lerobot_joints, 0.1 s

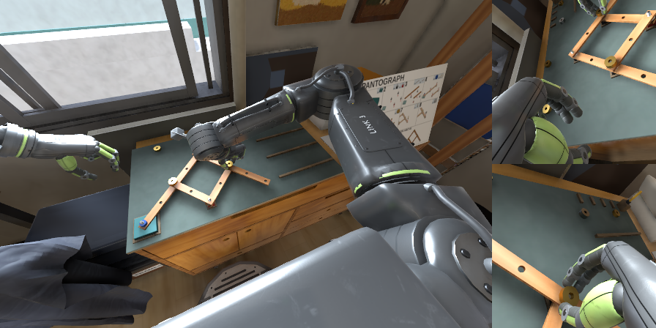R joints 96 23 -105 113 64 -103 134, 451 -102 59, 1 0 -100, 71 -71 0, 18, tips 15 29 124, 24 62 125, 6 63 125, -10 43 56, -22 42 51. L joints 93 62 -87 94 115 -66 -41, 488 244 133, 0 0 -100, -34 94 0, 36, tips 14 -22 124, 23 -73 126, 6 -72 125, -10 -40 66, -21 -39 60. Torso joints 357. Base. Head -21 51. Camera 94 -26 499, 58 -23 -78, -36 -93 0
{"right_j1.pos": 96.4, "right_j2.pos": 22.9, "right_j3.pos": -104.8, "right_j4.pos": 112.9, "right_j5.pos": 64.0, "right_j6.pos": -102.6, "right_j7.pos": 134.5, "right_grip.pos": 19, "right_thumb_x.pos": 15.1, "right_thumb_y.pos": 29.3, "right_thumb_z.pos": 124.0, "right_index_x.pos": 24.3, "right_index_y.pos": 61.6, "right_index_z.pos": 125.0, "right_middle_x.pos": 6.1, "right_middle_y.pos": 62.8, "right_middle_z.pos": 125.2, "right_ring_x.pos": -10.1, "right_ring_y.pos": 42.7, "right_ring_z.pos": 55.6, "right_little_x.pos": -21.8, "right_little_y.pos": 41.6, "right_little_z.pos": 50.5, "left_j1.pos": 92.7, "left_j2.pos": 61.6, "left_j3.pos": -87.3, "left_j4.pos": 94.5, "left_j5.pos": 115.1, "left_j6.pos": -65.5, "left_j7.pos": -41.2, "left_grip.pos": 37, "left_thumb_x.pos": 14.4, "left_thumb_y.pos": -21.9, "left_thumb_z.pos": 124.1, "left_index_x.pos": 23.4, "left_index_y.pos": -72.7, "left_index_z.pos": 125.6, "left_middle_x.pos": 6.0, "left_middle_y.pos": -72.4, "left_middle_z.pos": 125.1, "left_ring_x.pos": -9.9, "left_ring_y.pos": -39.9, "left_ring_z.pos": 66.3, "left_little_x.pos": -20.9, "left_little_y.pos": -38.8, "left_little_z.pos": 60.0, "t1.pos": 356.6, "forward.pos": 0.0, "left.pos": 0.0, "turn_left.pos": 0.0, "pan.pos": -21.3, "tilt.pos": 51.0}

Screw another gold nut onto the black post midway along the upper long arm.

{"right_j1.pos": 97.9, "right_j2.pos": 20.3, "right_j3.pos": -106.7, "right_j4.pos": 109.4, "right_j5.pos": 69.3, "right_j6.pos": -103.7, "right_j7.pos": 141.7, "right_grip.pos": 3, "right_thumb_x.pos": 17.5, "right_thumb_y.pos": 48.4, "right_thumb_z.pos": 118.0, "right_index_x.pos": 22.4, "right_index_y.pos": 52.8, "right_index_z.pos": 122.1, "right_middle_x.pos": 5.8, "right_middle_y.pos": 53.2, "right_middle_z.pos": 121.2, "right_ring_x.pos": -10.7, "right_ring_y.pos": 42.3, "right_ring_z.pos": 56.0, "right_little_x.pos": -21.1, "right_little_y.pos": 40.8, "right_little_z.pos": 51.2, "left_j1.pos": 92.6, "left_j2.pos": 61.7, "left_j3.pos": -87.4, "left_j4.pos": 94.6, "left_j5.pos": 115.0, "left_j6.pos": -65.3, "left_j7.pos": -41.2, "left_grip.pos": 37, "left_thumb_x.pos": 14.6, "left_thumb_y.pos": -21.8, "left_thumb_z.pos": 124.1, "left_index_x.pos": 23.3, "left_index_y.pos": -72.7, "left_index_z.pos": 125.5, "left_middle_x.pos": 6.0, "left_middle_y.pos": -72.4, "left_middle_z.pos": 125.0, "left_ring_x.pos": -9.9, "left_ring_y.pos": -40.0, "left_ring_z.pos": 66.3, "left_little_x.pos": -20.6, "left_little_y.pos": -38.8, "left_little_z.pos": 60.1, "t1.pos": 358.2, "forward.pos": 0.0, "left.pos": 0.0, "turn_left.pos": 0.0, "pan.pos": -21.2, "tilt.pos": 51.0}
